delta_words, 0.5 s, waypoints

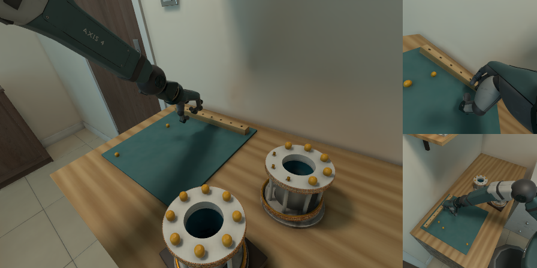R -77 355 623, 2 99 14, 69 -12 71, 14, tips 17 26 107, 17 67 108, 6 43 74. Base. Camera 425, -7 57 82, 99 13 0

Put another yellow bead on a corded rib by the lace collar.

R left 49 down 35 away 76 tipnear 2 ccw 12 tipright 4 open 1t500500500i500500500m500500500 B500500500
